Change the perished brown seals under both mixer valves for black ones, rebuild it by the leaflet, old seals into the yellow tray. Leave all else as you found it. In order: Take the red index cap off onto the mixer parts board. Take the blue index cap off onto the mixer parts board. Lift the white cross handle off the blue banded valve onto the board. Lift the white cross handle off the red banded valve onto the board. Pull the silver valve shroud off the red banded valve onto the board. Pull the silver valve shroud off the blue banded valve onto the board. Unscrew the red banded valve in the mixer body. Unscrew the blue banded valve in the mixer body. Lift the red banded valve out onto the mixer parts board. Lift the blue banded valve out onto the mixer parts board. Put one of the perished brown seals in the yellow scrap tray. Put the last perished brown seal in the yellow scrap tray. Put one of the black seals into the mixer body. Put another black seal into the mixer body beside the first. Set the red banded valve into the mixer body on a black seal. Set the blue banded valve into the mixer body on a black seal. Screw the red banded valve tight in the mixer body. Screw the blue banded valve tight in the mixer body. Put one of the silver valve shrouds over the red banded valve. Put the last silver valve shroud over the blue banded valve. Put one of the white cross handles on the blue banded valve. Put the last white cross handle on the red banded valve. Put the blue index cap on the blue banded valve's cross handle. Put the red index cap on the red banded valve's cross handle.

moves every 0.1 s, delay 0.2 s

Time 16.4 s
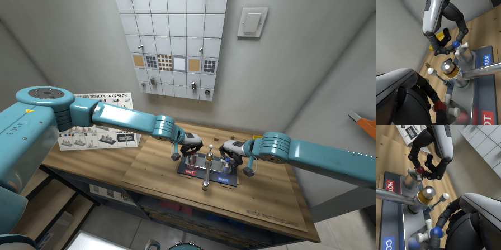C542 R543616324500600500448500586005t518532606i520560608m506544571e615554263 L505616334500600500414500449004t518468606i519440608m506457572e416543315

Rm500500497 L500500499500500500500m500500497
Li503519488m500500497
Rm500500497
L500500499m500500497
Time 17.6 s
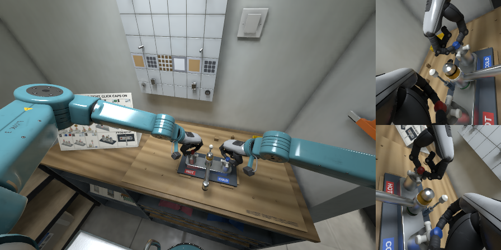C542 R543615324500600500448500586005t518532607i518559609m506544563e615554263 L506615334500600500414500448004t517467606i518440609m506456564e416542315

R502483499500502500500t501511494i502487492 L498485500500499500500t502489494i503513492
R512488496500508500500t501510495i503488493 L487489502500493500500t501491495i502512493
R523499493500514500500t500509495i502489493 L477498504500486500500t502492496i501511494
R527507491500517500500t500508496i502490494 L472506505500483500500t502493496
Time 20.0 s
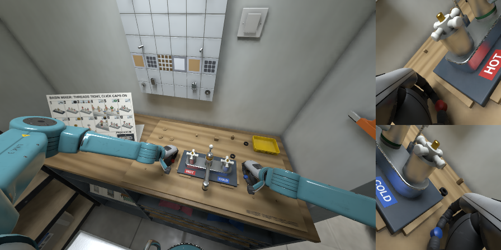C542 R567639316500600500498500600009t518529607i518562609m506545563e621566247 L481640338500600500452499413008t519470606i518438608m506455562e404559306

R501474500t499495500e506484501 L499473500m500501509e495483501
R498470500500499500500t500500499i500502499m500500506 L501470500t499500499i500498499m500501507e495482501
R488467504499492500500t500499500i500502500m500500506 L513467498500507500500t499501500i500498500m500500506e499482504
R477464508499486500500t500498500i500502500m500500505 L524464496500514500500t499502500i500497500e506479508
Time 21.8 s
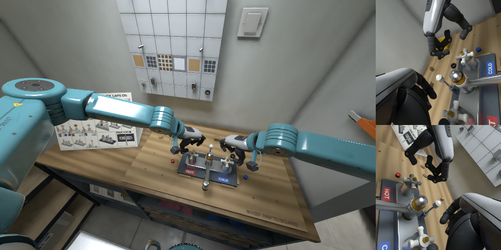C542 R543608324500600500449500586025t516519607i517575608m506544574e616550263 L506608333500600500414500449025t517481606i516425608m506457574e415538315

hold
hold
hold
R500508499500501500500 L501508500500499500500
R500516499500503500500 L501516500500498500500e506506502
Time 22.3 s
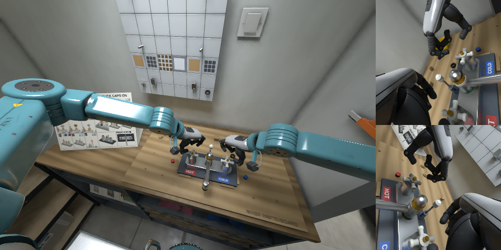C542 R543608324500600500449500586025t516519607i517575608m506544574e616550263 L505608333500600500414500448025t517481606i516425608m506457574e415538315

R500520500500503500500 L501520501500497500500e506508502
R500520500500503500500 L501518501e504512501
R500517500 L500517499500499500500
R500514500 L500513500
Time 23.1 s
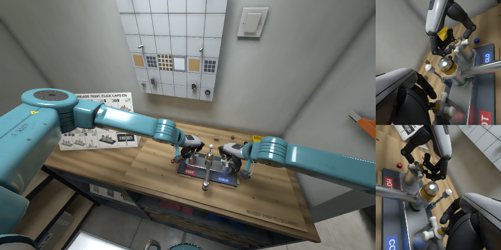C542 R543619324500600500453500588025t516519607i517575608m506544574e615557262 L506619333500600500416500445025t517481606i516425608m506457574e417545315

R500501500t501505500i501495500 Lt500495500i500505500
hold
Ri501495500 Li500505500
Ri500495500 Li500505500
Rt500502500i500495500 Li500505500
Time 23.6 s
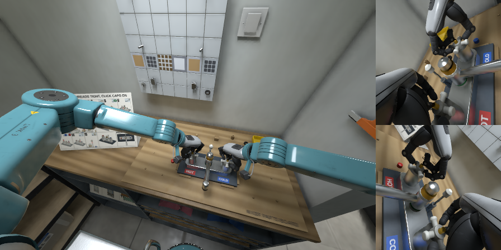C542 R543619324500600500453500588019t517523607i517571608m506544574e615557262 L506619333500600500416500445019t517477606i517429608m506457574e417545315

Rt500502500i500495500 Lt501498500i501505500
Rt500503500i500495500 Lt501497500i501505500
Rt501504500i501495500 L500501500t501496500i501505500
Ri501495500 Lt500496500i500505500
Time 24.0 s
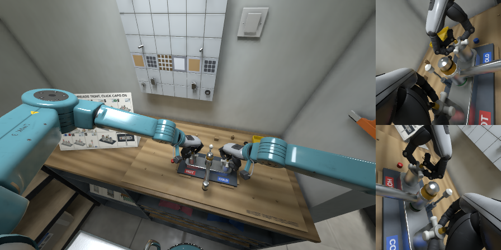C542 R543619324500600500453500588014t517525607i517565608m506544574e615557262 L506619333500600500416500445015t517476606i517435608m506457574e417545315

Rt500504499i500500499 Lt500496500i499500500
Rt500500499i500498499 Lt500501500i500501500
Rt500503498i501495497m500500498 Lt500498499i501503498m500500499
Rt500505497i501492496m500500497 L500500500t500496498i501507497m500500497
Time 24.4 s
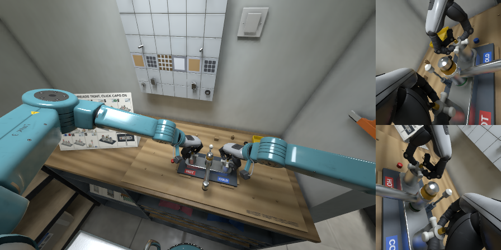C542 R543619324500600500453500588009t518528607i518562609m506543574e615557262 L506619333500600500416500445010t517472607i518438608m506457574e417545315

Ri501492496m500500497 Lt500494497i501508496
Rt500506498i501491497m500500497 Lm500500497
Rt501506498m500500497 Lt501494498i502509497m500500497
Rm500500497 Lm500500497
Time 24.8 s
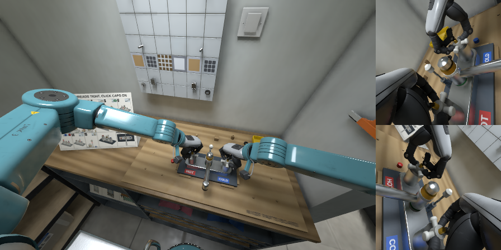C542 R543619324500600500453500588008t517530606i518562608m506544572e615557262 L506619333500600500416500445008t517471606i518438608m506457572e417545315

Rm500500497 Lm500500497
R500498500 L500499500
R500491500t500506497m500500497e501491502 L500491500t500494497m500500497
R500482500 L500482500
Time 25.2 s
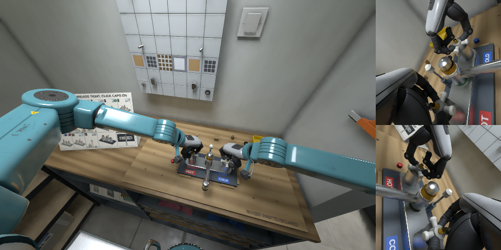C542 R543619324500600500453500588008t518530607i518562609m506544568e615557262 L506619333500600500416500445008t518470607i519438609m506457568e417545315

R500476500m500500497 L500476500
R502476500500501500500 L498476501500499500500i501509495m500499498
R516490502500506499500 L489488509500494501500
R531506505500512500500i502491495m500501498 L479504518500488501500
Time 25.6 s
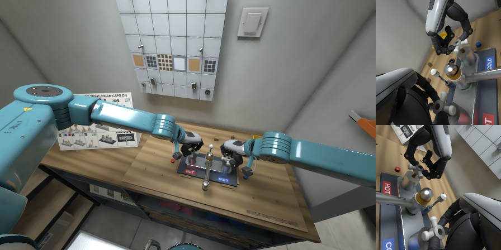C542 R543613324500600500453500588008t518530607i518562609m506544565e616552263 L506613333500600500416500445007t518470607i519438609m506457565e416541315

R538519506500514500500 L473518523500485500500e487508494
R538526505500515500500 L473527523500485500500
R538529505500515500500 L473531522500485500500
R538530506500514500500 L472531522500485500500
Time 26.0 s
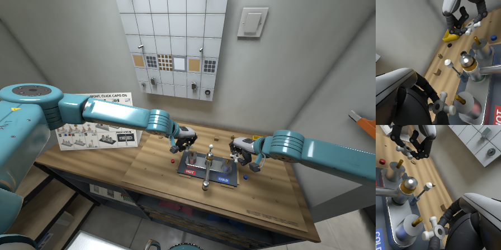C542 R554614325500600500466500594008t518530607i518562609m506544563e619553258 L498613340500600500425500434008t518470607i518438609m506456564e411541313

R538530505500514500500 L472530523501485500500
R536529505500514499500e503509490 L474530522501486500500
R528527504500511499500e500508495 L480528516500489500500
R519525503500507500500 L488525510500493500500
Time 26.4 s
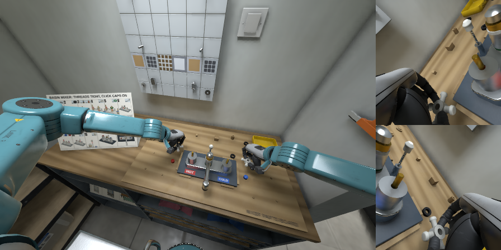C542 R570626327500600500487500599008t518530607i518562609m506545562e622558251 L487626349500600500442500419008t518470607i518438609m506456564e407549311

R509521501 L495521504
R503516500501501500500 L499515501
R500509500 L500508500
hold
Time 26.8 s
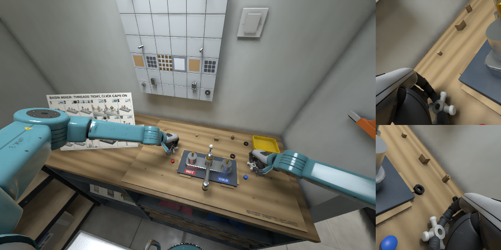C542 R579637329500600499498501600008t518530607i518562609m506545562e621562250 L480637354500600499451499413008t518470607i518438609m506456564e408555310

hold
hold
Lt500497499i501505498
Rt500504498i501494497 Lt500501500i500501500
Rt500501499i500498499 Li500499500
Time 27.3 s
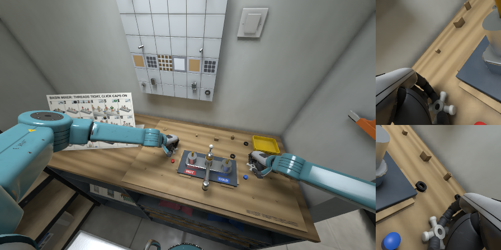C542 R579639329500600500498500600008t518530607i518562608m506545562e621564250 L481639355500600500451500413008t518470607i518438608m506456564e408557310

Rt500499500i500501500
Rt500498500i500501500 L500501501500499500500t500501500i500499500
Rt500497500i500502500 Lt500502500i500499500
Rt500497500i500502500 Lt499508500i499491499m500501503
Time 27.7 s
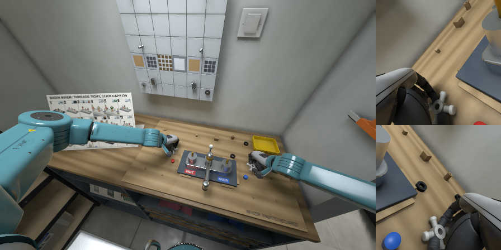C542 R579639329500600500498500600009t518529607i518563609m506545562e621564250 L480639354500600500451500413010t518471607i518437609m506456564e408557310

R500499500t499494500i499507499m500500502 L500499500500501500500t498514500i498486498m500501506
R500493500t499490501i499511499m500499506 L500493500t498510500i498489499m500501507
R500487500t499493500m500498507 L500487500t499503499i499495500m500500506
R500482500i499506500m500499507 L500482500m500500505
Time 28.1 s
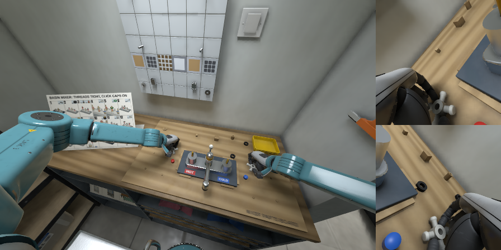C542 R579639329500600500498500600014t517526607i518566608m506545563e621564250 L480639354500600500452500413020t517478607i517430608m506457566e408557310

R498479500500499500500m500500506 L502479499t500499499i500499500e496486501
R486477498500494500500t499499499i499502500 L510477492500505500500e499484503
R473475496500488500500t499498500i499502500m500500503 L519475484500511500500t500502501i500498500
R466474495499486499500t500497500i500502500e498486511 L524473479500514501500
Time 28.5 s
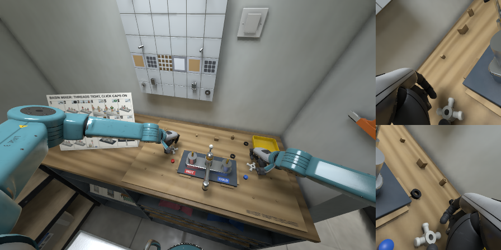C542 R578631329500600500497500600025t516519607i516575608m506543572e622561249 L481631354500600500450500413026t516482606i516424608m506457574e407553310

R464472495500485500500t500497501i500502500m500500501e496485513 L525472479500515500500t499503502i499498501
R464472495500485500500t500497501i500502501 L526472479500516500500
R463473495500485500500t499498502i499502502 L526472478500516500500
R463476495499485500500t499498503i499503503 L526475478499515500500t500502502i500498503
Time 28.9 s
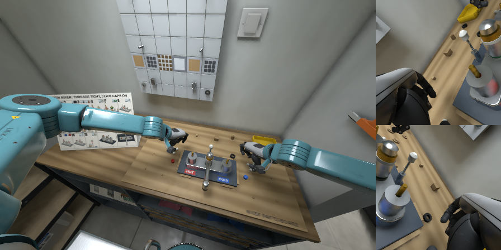C542 R566621327500600500479500598029t516516607i516577608m506543574e622555253 L490621347500600500436500423029t516484607i516422608m506457574e408546311

R464479495499485500500t499497504i499503504 L525480479499515500500t500503503i500497504
R468487496500487501500 L522489482500513500500t500503503
R474496496500489501500 L518497485500511500500e512496505
R485501498500494500500 L511500491e507497503
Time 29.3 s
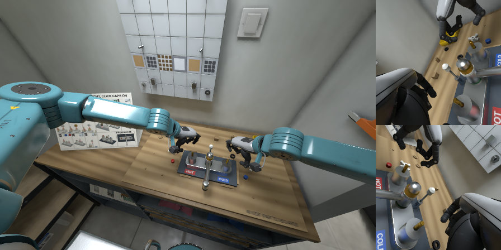C542 R548610324501600500455500589035t515513611i515581612m506543574e618551260 L502610336500600500418500442034t515487610i516419612m506457574e412540314

R495501500500498500500 Le503498501
R500500500
hold
R501502500 L500502500
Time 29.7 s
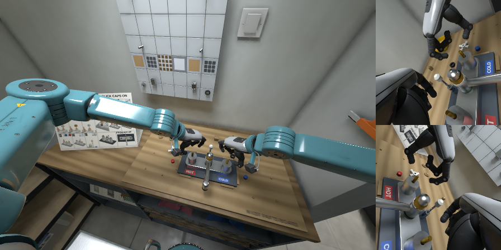C542 R543610324500600500448500586036t515512612i515582613m506543574e616551263 L506610333500600500414500448036t515488612i516418613m506457574e416539315

R500510500 L500510500
R500518500 L500519500500501500500
R501523500 L500524500
R501524500e498510500 L500525500
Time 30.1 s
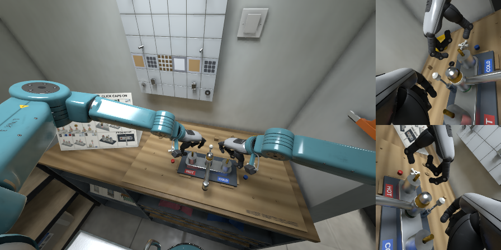C542 R543613324500600500448500586036t515512612i515582613m506543574e616552263 L506612333500600500414500448036t515488612i516418613m506457574e416540315

R500522499 L500522500
R500516500 L500517500
R500509499 L500509500
hold
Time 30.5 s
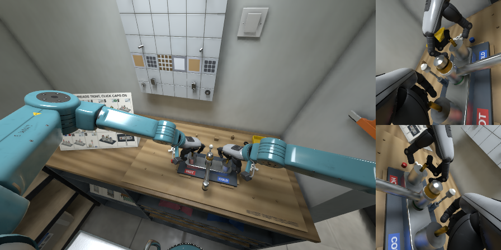C542 R543622323500600500448500586036t515512612i515582613m506543574e615556262 L506622333500600500414500449036t515488612i516418613m506457574e417546315

Lm500500501
Rt501503496i501497496 Lt500497496i500503496
Rt501505495i501495495 Lt501495495i501505495
Rt501505495 Lt501495496
Rt501505497i501496498 Lt501495498i501504498
Rt501504499i501496500 Lt500495499i500505500
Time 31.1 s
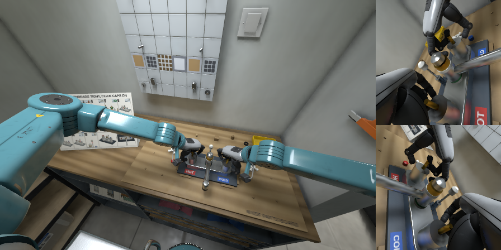C542 R543623323500600500448500586033t515513610i515580611m506543574e614557262 L506623333500600500414500449033t516487610i516420611m506457574e418547315

Rt501505500i501495500 Lt500495499i500505500
Ri500495500 Li500505500
Rt500502500i500499500 Lt500501500i500501500
Ri500498499m500500499 Lt500499500i500503499m500500498
